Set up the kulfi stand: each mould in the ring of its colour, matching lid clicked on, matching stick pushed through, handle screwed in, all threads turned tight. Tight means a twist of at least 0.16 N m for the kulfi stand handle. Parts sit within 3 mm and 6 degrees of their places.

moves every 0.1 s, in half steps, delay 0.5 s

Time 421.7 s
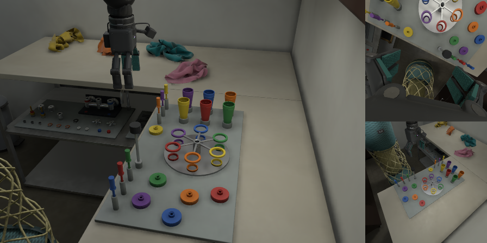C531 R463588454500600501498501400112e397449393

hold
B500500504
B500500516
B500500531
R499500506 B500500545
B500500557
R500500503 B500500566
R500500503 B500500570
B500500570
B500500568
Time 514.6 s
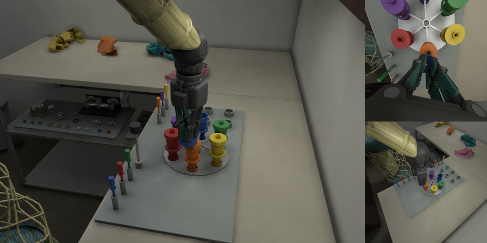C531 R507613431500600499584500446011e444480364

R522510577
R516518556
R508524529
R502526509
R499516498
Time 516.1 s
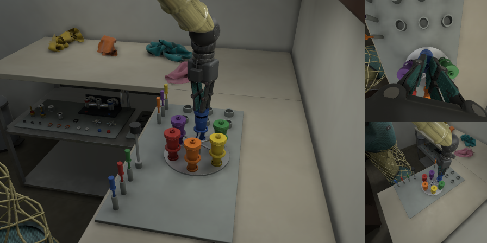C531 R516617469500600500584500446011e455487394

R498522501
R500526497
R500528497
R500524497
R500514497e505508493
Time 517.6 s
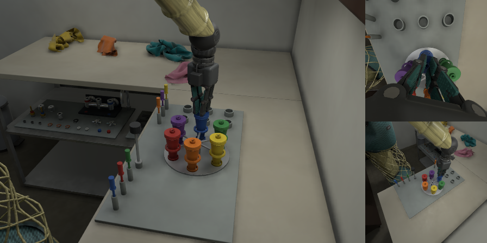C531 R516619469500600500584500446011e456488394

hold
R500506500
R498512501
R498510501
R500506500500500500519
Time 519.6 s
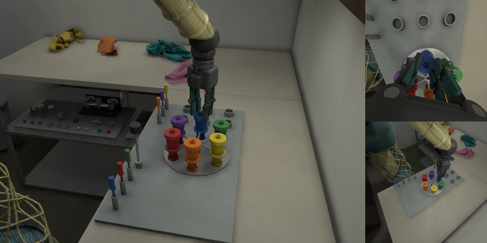C531 R516621469500600500584500446030e456489395

R450494585
R450494588
R449496591e489496564
R450498592e489500564
R451500590e486500567
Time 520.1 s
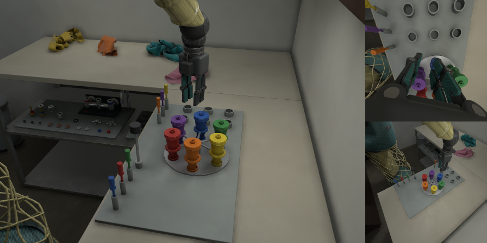C531 R507616485500600499584500446030e453485405

R453500586502500499497e487502564
R458504573e488504555
R466508560
R480514536
R491516517
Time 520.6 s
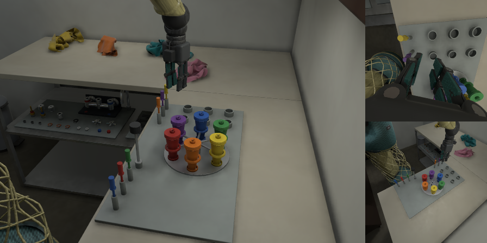C531 R493615509500600499584500446030e449483424

R497510505
hold
hold
hold
hold
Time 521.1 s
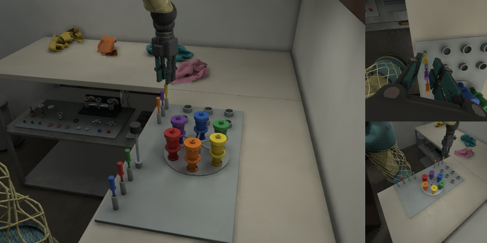C531 R485618523500600500584500446027e447485436

R500520497
R500538497
R500540497
R500532500501500502473
R500520500
R500508500500500500500
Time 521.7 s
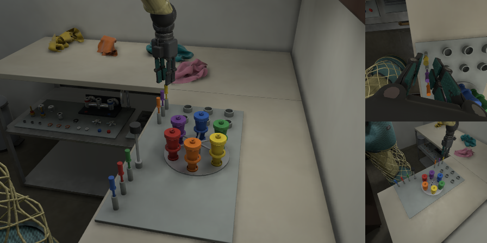C531 R485621522500600500584500446027e447486436

R500504500
hold
hold
R500480500
R500456500
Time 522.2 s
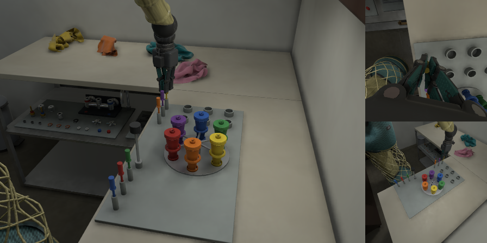C531 R485627523499600501584501446007e449490438

R499430498e486464476
R502418493e485460468
R513426472e490464455
R524444446e495470442
R533458426e500476429
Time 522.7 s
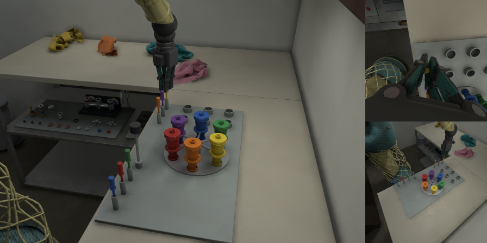C531 R485623523499600500584501446006e448488437

R540464415e503482424
R542470411e504488421
R541476409e503490424
R542480408e502492425
R544482407e500496426
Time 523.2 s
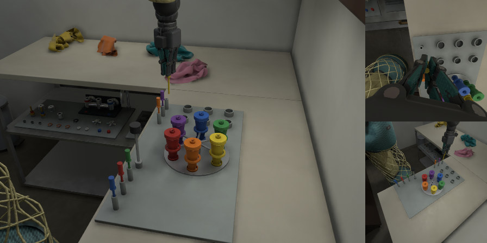C531 R490605512500600500584500446006e446478423

R543484405e500500426
R543484405e499502427
R544484404e497504428
R544486407e495506432
R544488410e498508436
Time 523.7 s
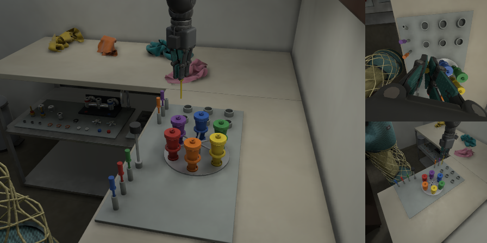C531 R502599487500600501584501446006e447476401

R542490408e497510438
R542492408e496512440
R542496411e497516444
R538502422e499516453
R530508438e501516466
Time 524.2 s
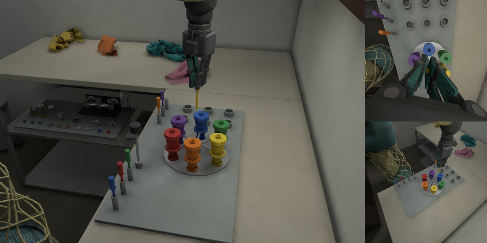C531 R515595461500600501584501446006e447477381

R517514464
R504516486
R500510497
hold
hold
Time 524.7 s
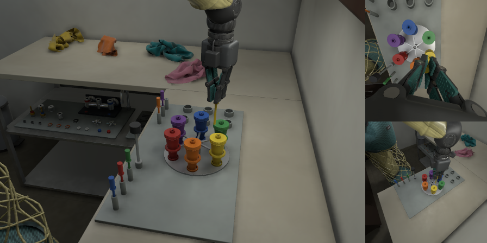C531 R526595438499600501584501446006e446482366

hold
hold
R498498504
hold
R498498504
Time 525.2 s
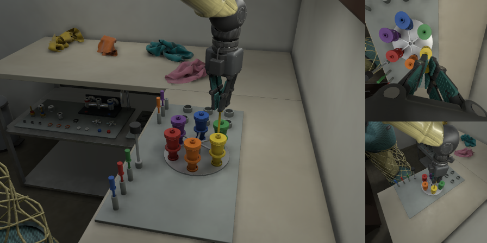C531 R527597436500600500584500446006e447483366

R498498504
hold
hold
hold
R500506500
R500514500
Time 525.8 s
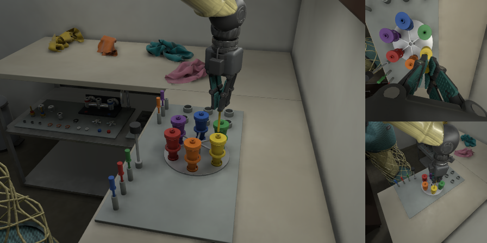C531 R527597437500600500584500446006e447482366

R500520500
R500524500
R498536501
R498550501
R498558501e518526506
R500556500e518528504
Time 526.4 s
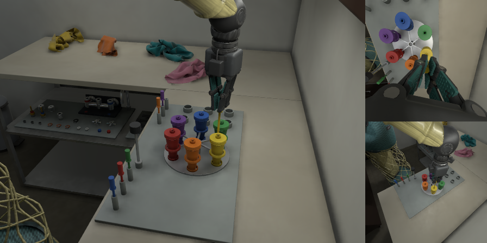C531 R527599437500600500584500446006e448483367

R499542498e514520504
R497526500e508512504
R498514501
R498508501500500500520
hold
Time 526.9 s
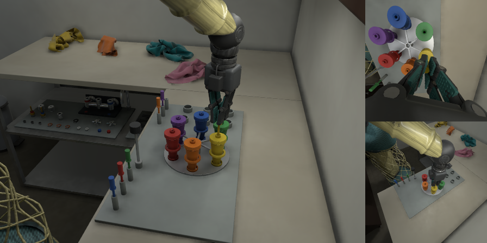C531 R527613437499600500584500445006e452489369

hold
hold
hold
hold
hold
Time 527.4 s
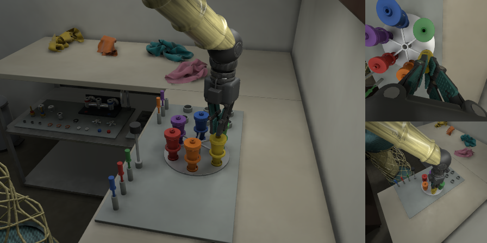C531 R527617437500600500584500445025e453491370

R500500500
R500500497
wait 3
R498478501
R498454501
R494436499
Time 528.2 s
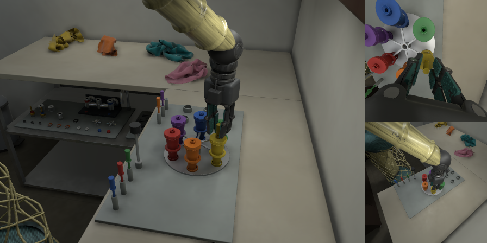C531 R527618436500600500584500445026e453491369

R485434494e476470479
R460454475e465468459
R430482456e457468445
R412500447e453470437
R408506445e452474436
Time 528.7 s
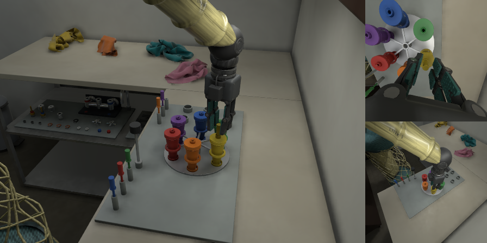C531 R527611436500600500584500445026e450487368

R407512443e451478437
R407516443e451480441
R406516442498500501500e450482443
R404516443e450484446
R406518442e448486447
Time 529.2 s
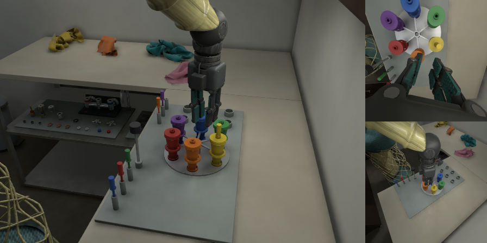C531 R509604424500600500584500445026e439478353

R407518443e449486451
R408520445e451488457
R411522448e450486463
R421522455e459490471
R435522462e470492481
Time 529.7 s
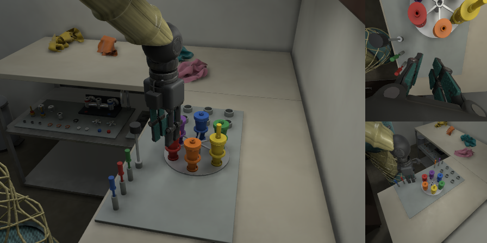C531 R483609408501600500584499446026e425473337

R460522475e489498493
R482522486e503502500
R495514497e508504504
hold
hold
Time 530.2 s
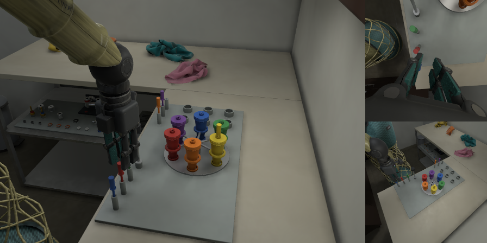C531 R462615394501600500584499446026e412470326

hold
hold
R500520500
R498538501
R500540500e531516514
